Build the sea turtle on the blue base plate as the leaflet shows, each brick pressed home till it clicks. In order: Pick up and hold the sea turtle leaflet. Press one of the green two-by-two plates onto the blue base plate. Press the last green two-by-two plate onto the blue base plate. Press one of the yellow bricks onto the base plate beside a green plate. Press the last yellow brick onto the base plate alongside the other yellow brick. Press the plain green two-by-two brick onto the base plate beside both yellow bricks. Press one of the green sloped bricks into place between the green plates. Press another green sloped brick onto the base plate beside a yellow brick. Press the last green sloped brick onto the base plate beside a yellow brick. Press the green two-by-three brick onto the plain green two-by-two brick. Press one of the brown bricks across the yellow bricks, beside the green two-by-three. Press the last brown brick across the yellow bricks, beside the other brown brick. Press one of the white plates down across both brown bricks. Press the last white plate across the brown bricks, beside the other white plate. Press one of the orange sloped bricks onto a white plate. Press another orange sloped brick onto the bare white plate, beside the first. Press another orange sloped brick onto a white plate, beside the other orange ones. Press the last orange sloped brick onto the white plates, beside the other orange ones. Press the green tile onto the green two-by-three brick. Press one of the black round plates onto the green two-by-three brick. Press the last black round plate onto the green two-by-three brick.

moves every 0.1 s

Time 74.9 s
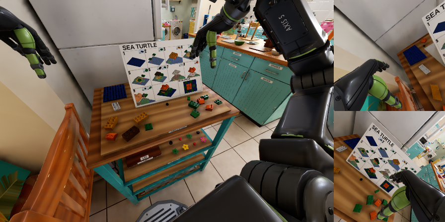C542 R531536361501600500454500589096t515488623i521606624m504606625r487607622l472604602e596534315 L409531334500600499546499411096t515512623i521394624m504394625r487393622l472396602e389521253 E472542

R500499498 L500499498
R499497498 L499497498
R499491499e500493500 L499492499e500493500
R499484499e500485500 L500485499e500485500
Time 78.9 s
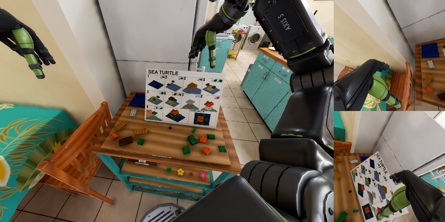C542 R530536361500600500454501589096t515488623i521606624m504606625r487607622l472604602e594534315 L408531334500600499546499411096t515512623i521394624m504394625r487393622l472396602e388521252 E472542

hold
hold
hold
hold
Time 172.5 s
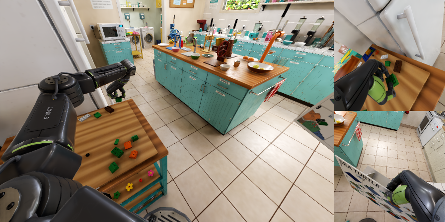C541 R658519283465591522593532517000t515540624i520554626m505553625r487551621l473551609e619518222 L422601394500600500599500511008t518470606i518438608m506455565r490458558l479459553e415547327 E524541

Lm500501502l500501501
hold
B499500501
B491503511
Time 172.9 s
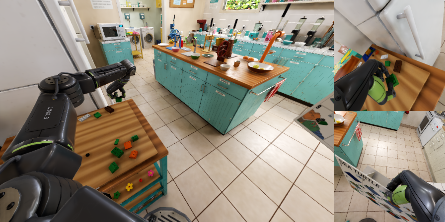C541 R658519283465591522593532517000t515540624i520554626m505553625r487551621l473551609e619518222 L422601394500600500599500511008t518470606i518438608m506456567r490458559l478460554e415547327 E524541

B476508527
Lt499499499m500500501r500501501l501500501 B464511541
B462511544
B469509535
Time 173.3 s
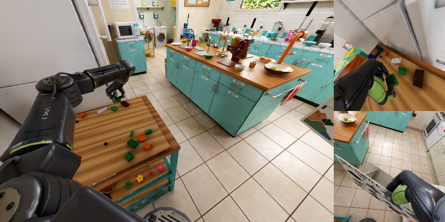C541 R657518282465591522593531517000t515540624i520553626m505553625r487551621l473551609e619518221 L421601393500600500599500511008t517470606i518438608m506456568r490459560l479460555e413547326 E524541

B484506518
B494506512
B494513522
B486523541
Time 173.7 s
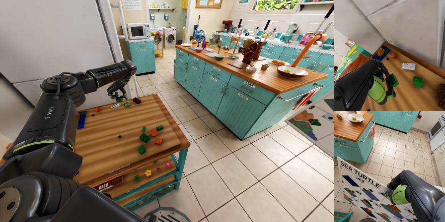C541 R658520284464591522593532517000t515541624i519554626m505553625r487550621l473551609e617518223 L422601395499600500599501510008t517470606i518438608m506456568r490459560l479460555e414547328 E524541

B479531555
Li500503499 B476535562
Rt502520492r501499500 B476536561
B479531553
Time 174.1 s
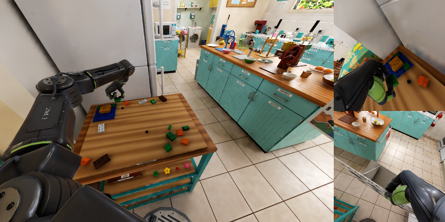C541 R657517283466592522594530518000t514540624i520553625m505554625r487552622l473551609e620518221 L421602393500600500599500511008t517470606i518438608m506456568r490459560l479460555e415547326 E524541

B484523540
Rr500496498 B492512522
hold
hold
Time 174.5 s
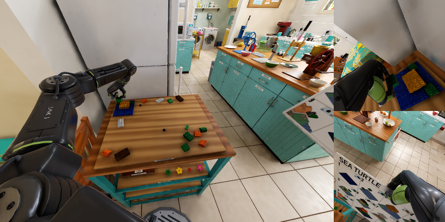C541 R659519283465591522593531517000t515541624i520554626m505554625r488551621l473551609e620518222 L423601394500600500599500511008t517470606i518438608m506456568r490459560l479460555e417547327 E524541

hold
hold
Rr500499500
hold
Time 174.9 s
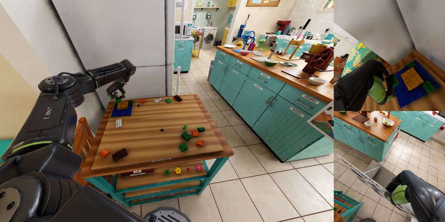C541 R658519283465591522593532517000t515540624i519554626m505554625r488550621l473551609e618518222 L422601394499600500599501511008t517470606i518438608m506456568r490459560l479460555e414547327 E523541

hold
hold
Rr501497499
hold
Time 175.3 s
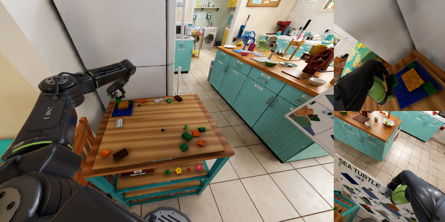C541 R658519283465591522593532517000t515541624i519554626m505554625r487551622l473551609e619518222 L422601394500600500599500511008t517470606i518438608m506456568r490459560l479460555e415547327 E524541

L499503499
L498510499
L498517499
L498521499
